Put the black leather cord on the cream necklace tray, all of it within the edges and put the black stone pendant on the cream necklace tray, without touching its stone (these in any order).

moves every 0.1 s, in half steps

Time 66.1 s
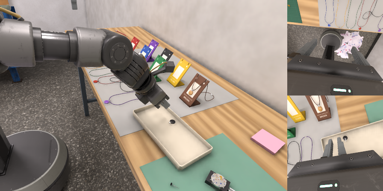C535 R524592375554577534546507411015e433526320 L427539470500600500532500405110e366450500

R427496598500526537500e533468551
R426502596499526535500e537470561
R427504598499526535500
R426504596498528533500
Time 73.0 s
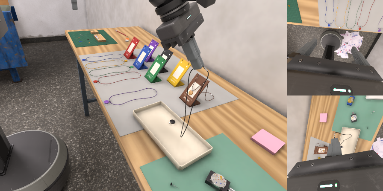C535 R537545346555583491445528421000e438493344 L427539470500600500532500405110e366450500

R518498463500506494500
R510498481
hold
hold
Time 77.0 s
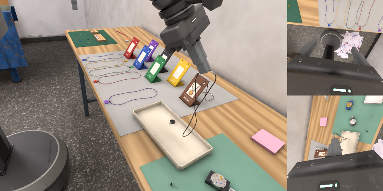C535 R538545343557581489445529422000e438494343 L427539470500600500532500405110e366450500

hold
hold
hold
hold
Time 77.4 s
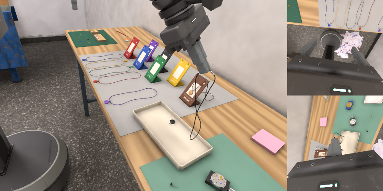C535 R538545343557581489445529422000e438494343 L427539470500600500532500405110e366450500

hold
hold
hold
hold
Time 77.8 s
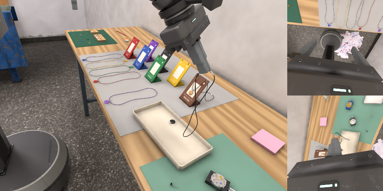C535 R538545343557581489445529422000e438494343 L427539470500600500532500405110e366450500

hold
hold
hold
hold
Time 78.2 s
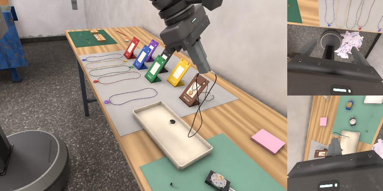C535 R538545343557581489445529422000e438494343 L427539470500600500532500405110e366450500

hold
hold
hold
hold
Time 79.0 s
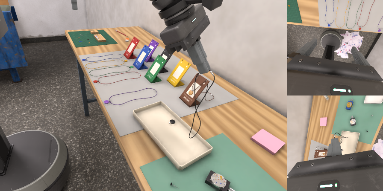C535 R538545343557581489445529422000e438494343 L427539470500600500532500405110e366450500

hold
hold
hold
hold
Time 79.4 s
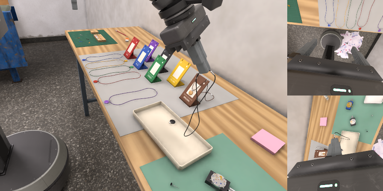C535 R538545343557581489445529422000e438494343 L427539470500600500532500405110e366450500

hold
hold
hold
hold
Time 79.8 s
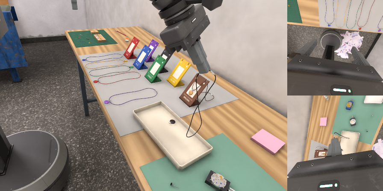C535 R538545343557581489445529422000e438494343 L427539470500600500532500405110e366450500

hold
hold
hold
hold
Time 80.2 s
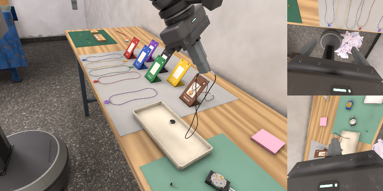C535 R538545343557581489445529422000e438494343 L427539470500600500532500405110e366450500

hold
hold
hold
hold
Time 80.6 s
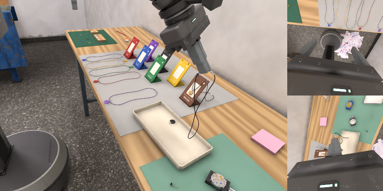C535 R538545343557581489445529422000e438494343 L427539470500600500532500405110e366450500

hold
hold
hold
hold
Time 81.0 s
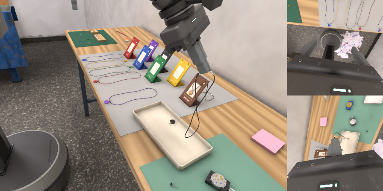C535 R538545343557581489445529422000e438494343 L427539470500600500532500405110e366450500

hold
hold
hold
hold
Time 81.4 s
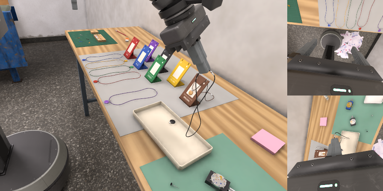C535 R538545343557581489445529422000e438494343 L427539470500600500532500405110e366450500

hold
hold
hold
hold
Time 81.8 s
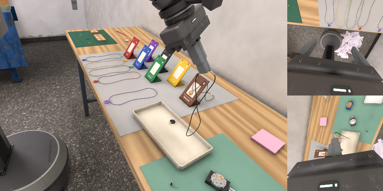C535 R538545343557581489445529422000e438494343 L427539470500600500532500405110e366450500

hold
hold
hold
hold
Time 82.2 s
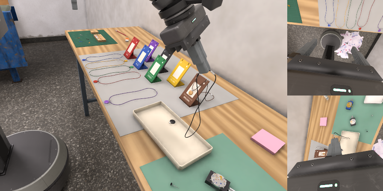C535 R538545343557581489445529422000e438494343 L427539470500600500532500405110e366450500

hold
hold
hold
hold
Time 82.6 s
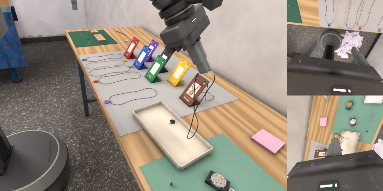C535 R538545343557581489445529422000e438494343 L427539470500600500532500405110e366450500

hold
hold
hold
hold
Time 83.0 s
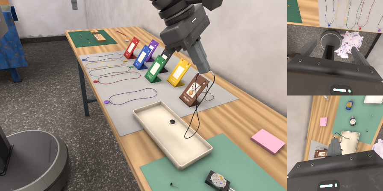C535 R538545343557581489445529422000e438494343 L427539470500600500532500405110e366450500

hold
hold
hold
hold
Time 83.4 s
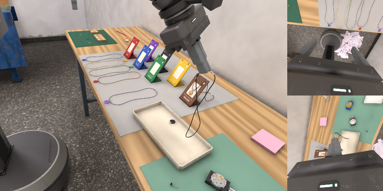C535 R538545343557581489445529422000e438494343 L427539470500600500532500405110e366450500

hold
hold
hold
hold
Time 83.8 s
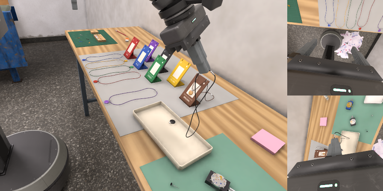C535 R538545343557581489445529422000e438494343 L427539470500600500532500405110e366450500

hold
hold
hold
hold
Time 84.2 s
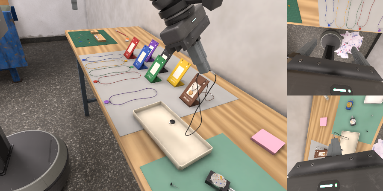C535 R538545343557581489445529422000e438494343 L427539470500600500532500405110e366450500

hold
hold
hold
hold
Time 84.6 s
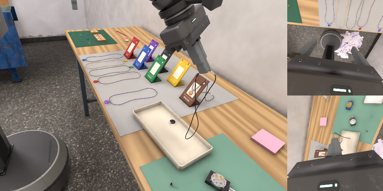C535 R538545343557581489445529422000e438494343 L427539470500600500532500405110e366450500

hold
hold
hold
hold
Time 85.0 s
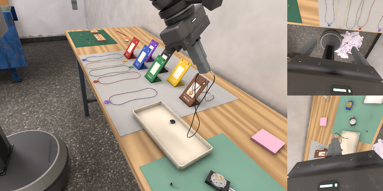C535 R538545343557581489445529422000e438494343 L427539470500600500532500405110e366450500

hold
hold
hold
hold
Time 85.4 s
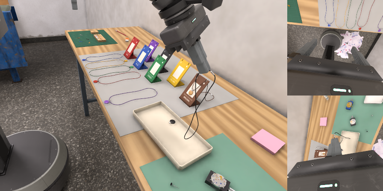C535 R538545343557581489445529422000e438494343 L427539470500600500532500405110e366450500

hold
hold
hold
hold
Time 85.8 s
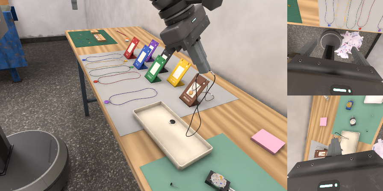C535 R538545343557581489445529422000e438494343 L427539470500600500532500405110e366450500

hold
hold
hold
hold
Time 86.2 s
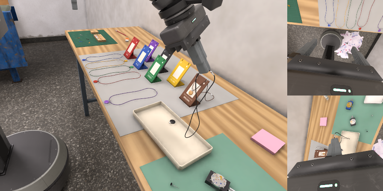C535 R538545343557581489445529422000e438494343 L427539470500600500532500405110e366450500

hold
hold
hold
hold
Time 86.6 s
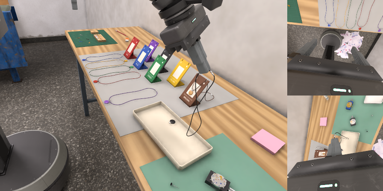C535 R538545343557581489445529422000e438494343 L427539470500600500532500405110e366450500

hold
hold
hold
hold
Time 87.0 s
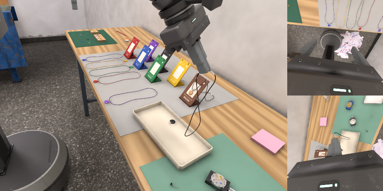C535 R538545343557581489445529422000e438494343 L427539470500600500532500405110e366450500

hold
hold
hold
hold
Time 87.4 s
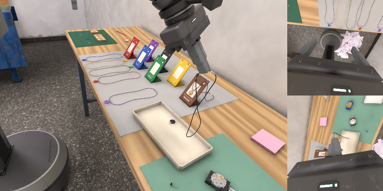C535 R538545343557581489445529422000e438494343 L427539470500600500532500405110e366450500

hold
hold
hold
hold
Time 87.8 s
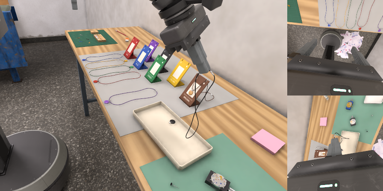C535 R538545343557581489445529422000e438494343 L427539470500600500532500405110e366450500

hold
hold
hold
hold
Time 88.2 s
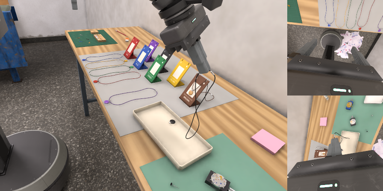C535 R538545343557581489445529422000e438494343 L427539470500600500532500405110e366450500

hold
hold
hold
hold
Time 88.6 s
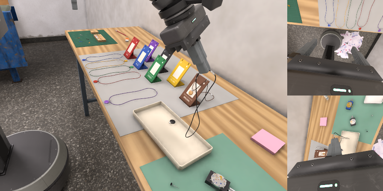C535 R538545343557581489445529422000e438494343 L427539470500600500532500405110e366450500

hold
hold
hold
hold
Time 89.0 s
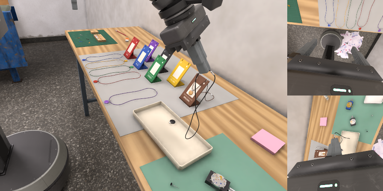C535 R538545343557581489445529422000e438494343 L427539470500600500532500405110e366450500

hold
hold
hold
hold
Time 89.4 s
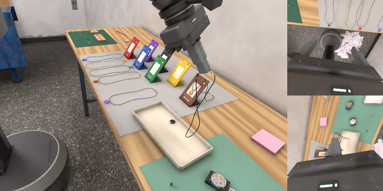C535 R538545343557581489445529422000e438494343 L427539470500600500532500405110e366450500

hold
hold
hold
hold
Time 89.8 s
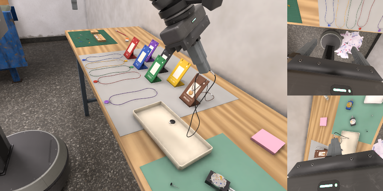C535 R538545343557581489445529422000e438494343 L427539470500600500532500405110e366450500

hold
hold
hold
hold
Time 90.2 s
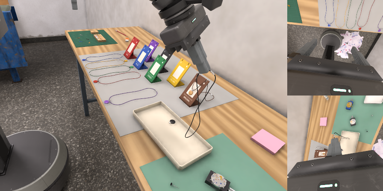C535 R538545343557581489445529422000e438494343 L427539470500600500532500405110e366450500

hold
hold
hold
hold
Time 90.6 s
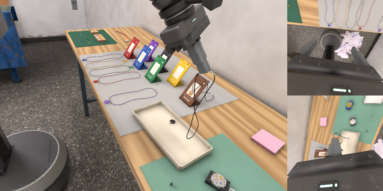C535 R538545343557581489445529422000e438494343 L427539470500600500532500405110e366450500

hold
hold
hold
hold
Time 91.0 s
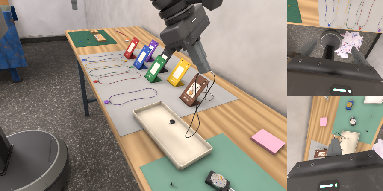C535 R538545343557581489445529422000e438494343 L427539470500600500532500405110e366450500

hold
hold
hold
hold
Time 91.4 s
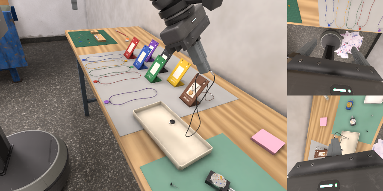C535 R538545343557581489445529422000e438494343 L427539470500600500532500405110e366450500

hold
hold
hold
hold
